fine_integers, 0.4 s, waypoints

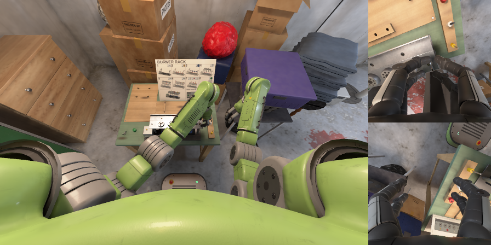R 489 -327 142, 0 0 -100, -35 94 0, 98, tips 18 -57 147, 18 56 147, -18 56 147, -18 -57 147. L 437 -97 166, 0 0 -100, -35 -94 0, 5, tips 18 17 146, 18 -4 142, -18 -18 147, -18 14 146. Base. Head 0 62. Camera 98 -2 801, 47 0 -88, 0 -100 0
48874,-32671,14207,5542,-30922,-4,9758,1843,-5716,14705,1842,5642,14717,-1842,5640,14709,-1842,-5734,14672,43738,-9695,16569,-30919,5537,81,476,1842,1651,14623,1842,-425,14188,-1842,-1755,14653,-1842,1427,14619,0,0,0,-17,10826

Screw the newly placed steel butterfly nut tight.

48849,-32686,14215,5729,-30867,-55,9809,1843,-5723,14704,1842,5675,14713,-1842,5671,14705,-1842,-5760,14673,43666,-9650,17330,-30890,5514,62,1550,1843,1626,14615,1842,-1469,14567,-1842,-1805,14651,-1842,1706,14616,-25,-7,0,-24,10825
